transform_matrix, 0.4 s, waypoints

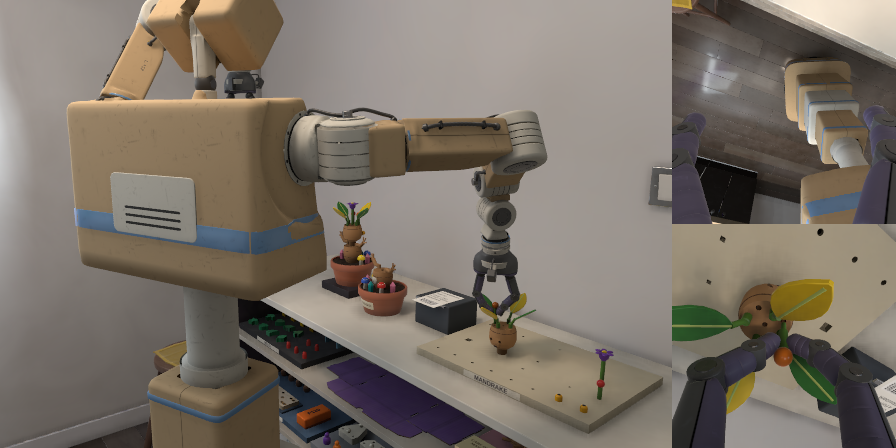R 469 -408 122, 20 1 -98, -12 99 -1, 3, tips 0 -11 145, 0 9 146. L 403 244 505, 0 0 -100, 0 -100 0, 126, tips 0 75 146, 0 -74 147. Base. Camera -736 -706 565, 84 50 -20, 51 -86 -1
right matrix: -0.971 -0.124 0.203 0.469 -0.124 0.992 0.012 -0.408 -0.203 -0.014 -0.979 0.122; gripper: 0.003; thumb: 0.000 -0.011 0.145; index: 0.000 0.009 0.146
left matrix: 1.000 0.000 -0.002 0.403 0.000 -1.000 0.001 0.244 -0.002 -0.001 -1.000 0.505; gripper: 0.126; thumb: 0.000 0.075 0.146; index: 0.000 -0.074 0.147
base: 0.000 0.000 0.000

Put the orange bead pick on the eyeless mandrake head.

right matrix: -0.971 -0.123 0.204 0.469 -0.122 0.992 0.016 -0.408 -0.204 -0.009 -0.979 0.118; gripper: 0.000; thumb: 0.000 -0.002 0.141; index: 0.000 -0.006 0.139
left matrix: 1.000 0.000 -0.001 0.403 0.000 -1.000 0.000 0.244 -0.001 0.000 -1.000 0.505
base: 0.000 0.000 -0.001
